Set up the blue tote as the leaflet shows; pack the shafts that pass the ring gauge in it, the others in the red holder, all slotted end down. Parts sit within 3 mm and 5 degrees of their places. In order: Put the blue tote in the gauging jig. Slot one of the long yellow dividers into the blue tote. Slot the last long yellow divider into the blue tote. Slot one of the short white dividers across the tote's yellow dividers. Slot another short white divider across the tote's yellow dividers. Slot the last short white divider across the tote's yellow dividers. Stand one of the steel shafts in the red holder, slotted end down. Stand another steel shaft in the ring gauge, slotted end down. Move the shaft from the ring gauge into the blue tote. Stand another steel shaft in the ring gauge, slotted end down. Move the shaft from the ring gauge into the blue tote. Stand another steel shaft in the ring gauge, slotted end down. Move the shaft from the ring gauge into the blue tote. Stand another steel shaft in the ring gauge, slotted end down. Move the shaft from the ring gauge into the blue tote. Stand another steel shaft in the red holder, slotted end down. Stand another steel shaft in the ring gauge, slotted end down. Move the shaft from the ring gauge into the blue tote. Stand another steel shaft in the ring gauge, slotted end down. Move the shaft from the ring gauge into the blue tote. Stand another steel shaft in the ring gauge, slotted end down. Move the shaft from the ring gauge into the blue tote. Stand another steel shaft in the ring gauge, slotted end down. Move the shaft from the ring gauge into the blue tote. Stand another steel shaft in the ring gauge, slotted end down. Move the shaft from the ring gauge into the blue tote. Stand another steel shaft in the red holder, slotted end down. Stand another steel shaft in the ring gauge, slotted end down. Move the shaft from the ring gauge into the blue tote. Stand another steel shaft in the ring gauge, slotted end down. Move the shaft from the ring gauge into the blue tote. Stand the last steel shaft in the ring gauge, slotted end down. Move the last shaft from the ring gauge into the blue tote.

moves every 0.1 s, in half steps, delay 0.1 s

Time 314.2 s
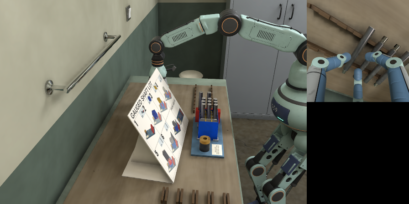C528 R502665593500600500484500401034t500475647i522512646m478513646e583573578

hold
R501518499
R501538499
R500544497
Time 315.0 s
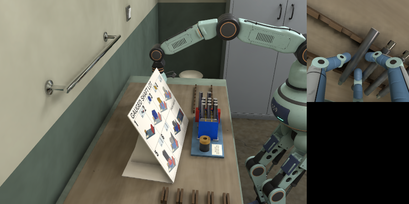C528 R502674592500600500484500401034t500475647i522512646m478513646e582578578

hold
Rt500505500i496498500m503498500
R503500500
Rt500505500i496498500m503498500
Rt500499500i496498500m503498500
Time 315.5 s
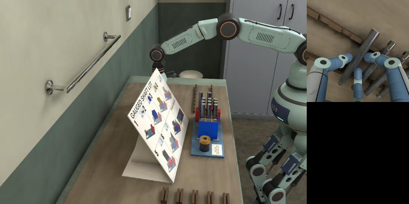C528 R502674592500600500484500401028t500479647i519511647m480512646e582578578

R500502500i496498500m503498501
Ri496497500m503498501
Ri495497500m504498500
Ri495497500m505497500
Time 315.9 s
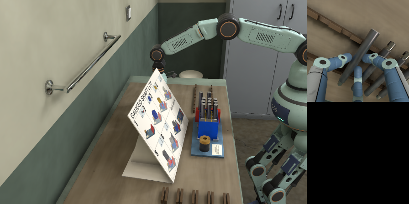C528 R502674592500600500484500401024t500477647i515509647m483510647e582578578

Ri495497500m505497500
Ri495496500m505497500
Ri495496499m501499499
Ri494496499
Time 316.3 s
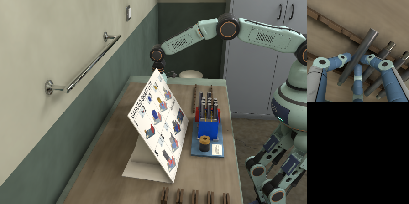C528 R502674592500600500484500401017t500476647i511507648m488507647e582578578

Ri494495498
Rt500502499i497497498m501499499
Rt500511495i488491491m512492493
Rt500520491i477485482m523486485
Rt500526487i472482475m527483479
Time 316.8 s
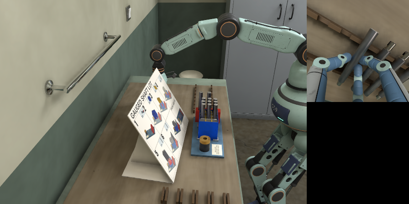C528 R502674592500600500484500401013t500477647i507506647m490507646e582578578

Rt500526487i475482478m523485482
hold
Rt500525486i476482478m521485483
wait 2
R500494500
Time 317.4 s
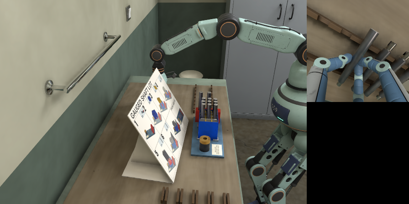C528 R502674593500600500484500401008t500479646i504505645m494505644e582578578

R500472500
R503448497500502500500i477481479m521484483
R510426484497514506500
R517414469494526514500
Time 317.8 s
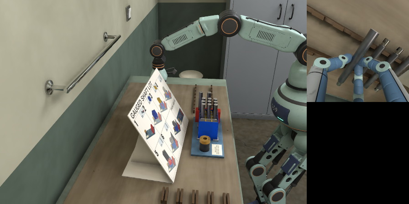C528 R503667592499600500482499402008t500479646i504505645m494505644e583574577

R525416452490540518500
R532428442487552521500
R532442439486554523500i478480479m520484483
R531448441483554523500
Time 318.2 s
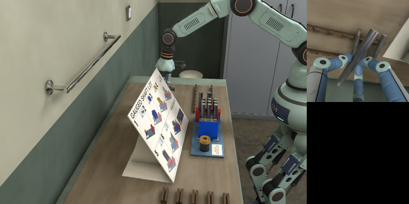C528 R508650581483598495452487413008t500479646i504505645m494505644e593551573

R530454439480554523500
R528458441480554523500
R525460441477552523500
R524462439476550524500
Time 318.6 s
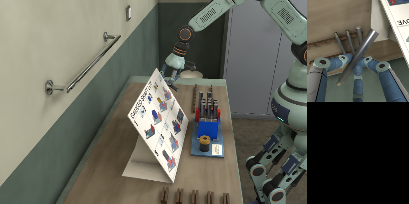C528 R513641568463593492426466442008t500478646i504505645m494505644e607535567

R522466441475550523500
R522470441472550523500
R521470439470550524500i479480480m519484484
R520472441470548524500
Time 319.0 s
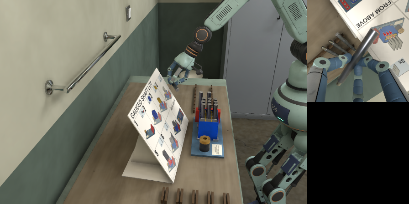C528 R518634555444582493419444482008t500478646i504504645m494505644e618526561

R518474439468544524500
R518476439465544524500
R517478438462542524500
R518482436460540526500
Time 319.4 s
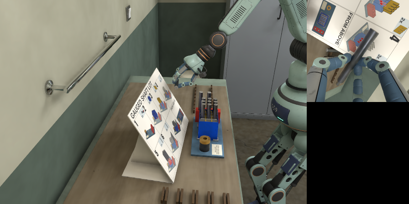C528 R521628542428569496432431524008t500478646i504504645m493504644e625521556

R518484436460540526500t500527485i480480480m518485485
R520486435459538524500
R522492435458536526500
R524496433458534528500
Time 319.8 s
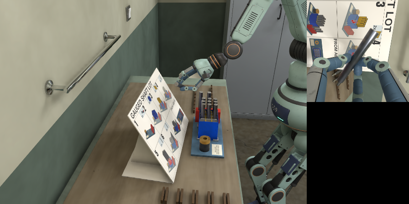C528 R525624528416554501459434563008t500477646i504504645m493504644e627521550

R525500432456532530500
R530502431455528531500
R537510426453526533500i481480481m517485486
R542516424455524534500
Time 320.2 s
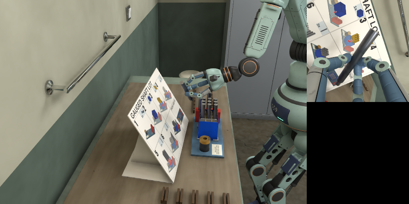C528 R531624513407535507489454588008t500478646i504504645m493504644e624526538

R546526419455522537500
R551538421456518538500
R554554424462514538500
R551566432468510535500
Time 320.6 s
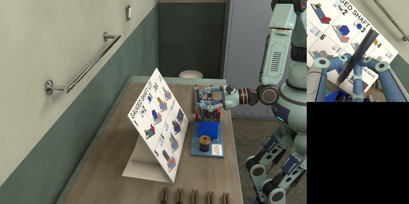C528 R542631496402513514512486598008t500478646i504504645m493504644e620539518

R534566457482504524500t500527484i482479481
R514552483493502510500
R504530499i482479482m516485487
hold
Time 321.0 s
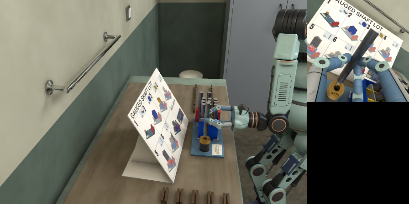C528 R548643489401500517517500599008t500477646i504504645m493504644e618558501

hold
hold
R497502503501500496500
R496506504501500493500
R496512504503500494500
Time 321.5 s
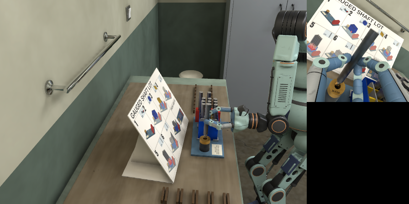C528 R548644489401501517517499599008t500477646i504504645m493504644e618559501

R499516501t500528484i483479482m515486487
R500512500
hold
hold
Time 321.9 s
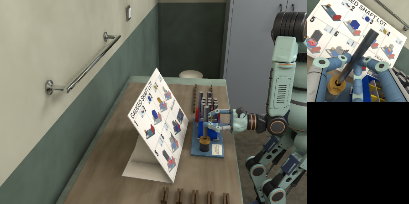C528 R547647489402504517517498599008t500477646i504504645m493504644e617561500

R501506501500500506500i484478482m515486488
R501512501500500511500
R500514500500500511500
R503510500500500508500
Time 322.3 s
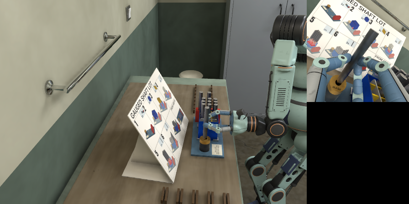C528 R548648489401500517517498599008t500477646i504504645m493504644e616564499

R506508500501500510500i484478483m514486489
R510506499501500513500
R510506499503500511500
R510506499501500510500
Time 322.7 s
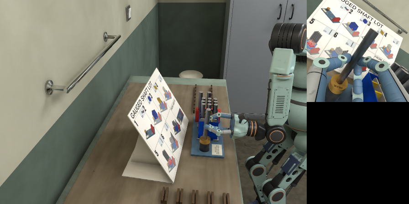C528 R549650489402492517517499598008t500477646i504504645m493504644e615570497

R507506499501500507500
R504506499
R501506501500500497500
R499504501499498490500m512486489
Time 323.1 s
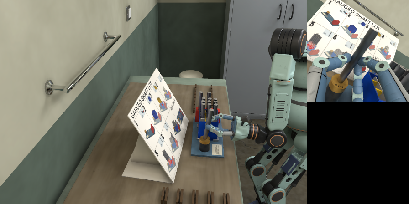C528 R550650489402486517517499598008t500477646i505504646m494504644e615573495

R493502501500498483500
R489502503499500482500
R489502503499500482500
R492502503499500484500
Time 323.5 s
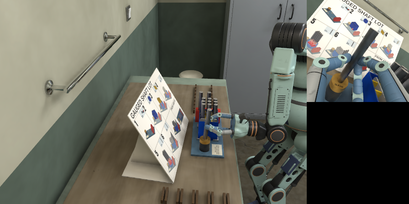C528 R549650489402495517517499599008t500477646i505503646m494504644e615568497

R496504501499500490500t501529483m511485490
hold
hold
R499478501
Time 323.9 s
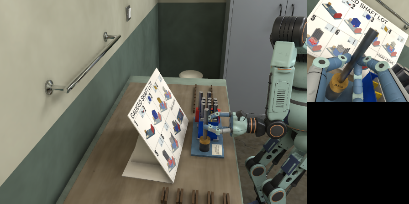C528 R548650489401502517517500599008t500477646i505503646m494504644e616564499

R497446503501498499500
R493418507503480503500
R490410513506462506500
R489418520506450506500
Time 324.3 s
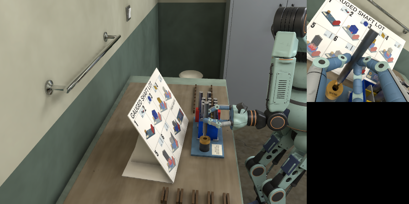C528 R547640490401502511511498599008t500477646i504503645m493503644e617555504

R490438524506446506500
R493452527503448506500
R494458528500450506500
R499460533500450506500
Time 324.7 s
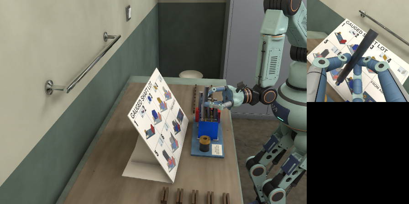C528 R544625493404498474474494596008t500477646i504503645m493503644e614541523

R506466537499452507500
R513470544499454507500
R520472551500454506500t501530483i485479483m511485490
R533476561501454504500
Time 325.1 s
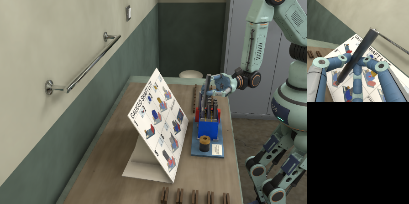C528 R546617500419494442442492581008t500477646i504503645m493503644e609535543

R543482571503456503500
R555488583507458501500
R567496592508460500500
R571510599507464496500
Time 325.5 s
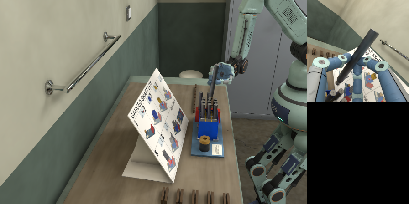C528 R556614515441495419420489559008t500477646i504503645m493503644e610532563

R565524599507470490500
R541542586506476489500
R513560566503482492500
R482582541499490490500
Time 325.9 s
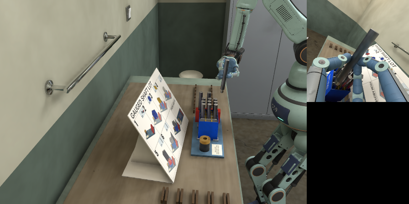C528 R569619535460502408408491539008t500477646i504503645m493503644e610533581

R463598520496494490500
R472588506497496492500
R487566501
R497532500500500497500t501529482m510484490
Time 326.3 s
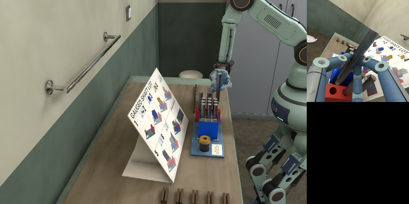C528 R565638540467502406406498533008t500477646i504503645m493503644e597551589

R500510500
hold
hold
R500502500501502501500
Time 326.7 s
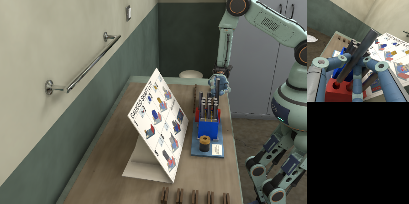C528 R564642541467502406406499533008t500477646i504503645m493503644e595555590

R501506501501500504500
R503514500
R501518501500500500500
R500512500
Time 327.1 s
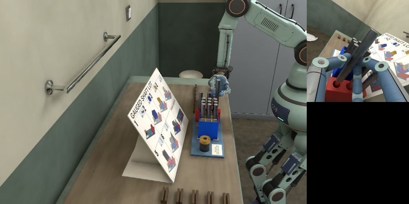C528 R564644541467502406406497533008t500477646i504503645m493503644e594556590

hold
hold
hold
R501504499507500499500
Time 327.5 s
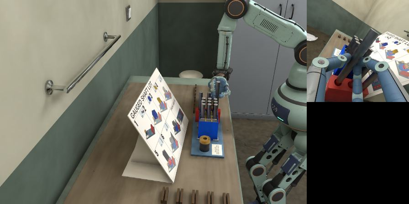C528 R564645541466503406406497533008t500477646i504503645m493503644e593557590

R500510497513500499500
R500510494514500497500
R499508493513500496500
R497506492510500496500
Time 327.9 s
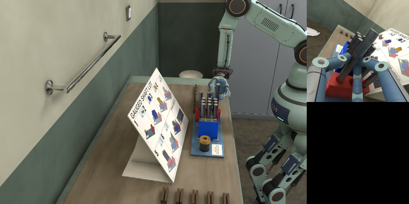C528 R564647540466511406406496533008t500477646i504503645m493503644e594555589

R499504493t501530483i486480484m510484490
R500506500496500501500
R501506507487500504500
R503508511483500506500
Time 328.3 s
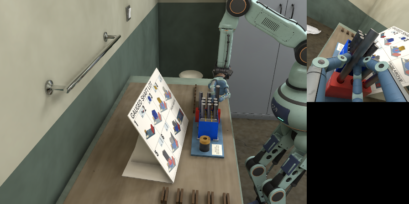C528 R564649539467511406406496533008t500477646i504503645m493503644e594555588

R504508513483500506500
R504506507489500503500
hold
R500498500
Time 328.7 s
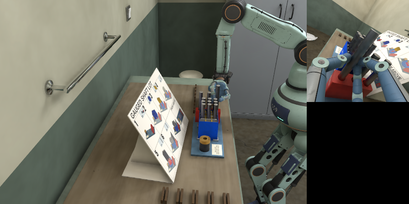C528 R565650541467501406406496533008t500477646i504503645m492503644e591563592

hold
R500500500
R500506500
R500510500
R500512500510500496500
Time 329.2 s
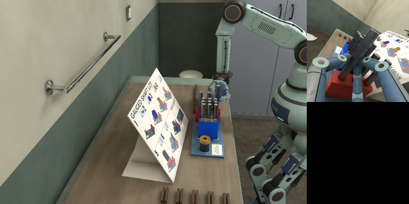C528 R565651541466501406406496533008t500477646i504503645m492503644e590563592

R500514500521502493500
R501514499528502491500
R501514499530500490500
R500512500530500490500t501529483i486480485m510483490
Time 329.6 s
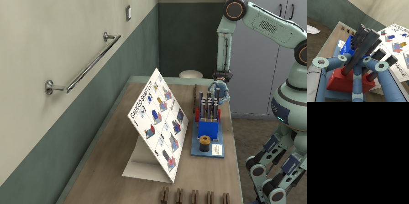C528 R565654541466515407406496534008t500477646i504503645m492503645e592558590

R501512501528502489500
R501508501523502491500
R501506501516500493500
hold
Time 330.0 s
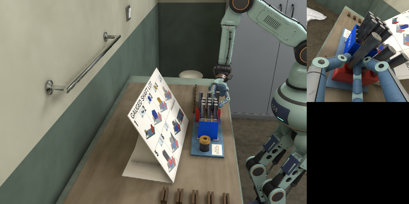C528 R565657541467534412406496534008t500477646i503503645m492503645e597550586

Rt501529483m511482488
hold
hold
Rt500493500i504500501m494503500
Rt500490500i506500501m494504500
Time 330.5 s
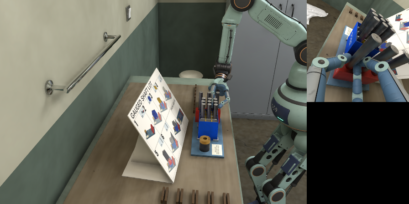C528 R565658541467538413406496534008t500477646i503503645m492503645e597549585

Rt500488499i507499501m494504499
Rt500493500i506499501m495504500
R500500500501500501500t500502500i503498500m500500501
Rt500507500i498498499m502498501
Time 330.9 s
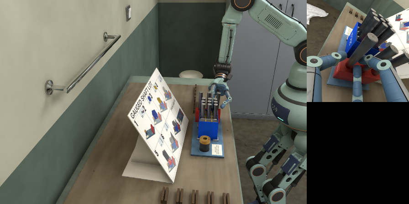C528 R565658541468538413406496534024t500466645i510503646m486507644e598548585

Rt500507500i493499498m506495500
Ri489499497m506495500
Ri488501497m502499500
Rt500502500i489500497m499501500
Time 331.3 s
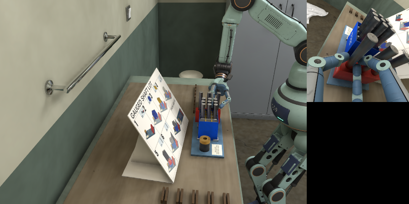C528 R565658541467538414406495534013t500472645i506503645m490503645e598548585

Rt500504500i497499499
Rt500506499i502499500
Rt500506499i504498500
Rt500505498i505498500
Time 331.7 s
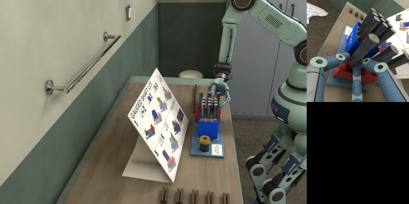C528 R565658541467538414406495534013t500475646i501505645m488505646e598548585

Ri507495499
Rt500502497i508493499
Rt500501497i507491499m502499498
Rt500500497i503491499
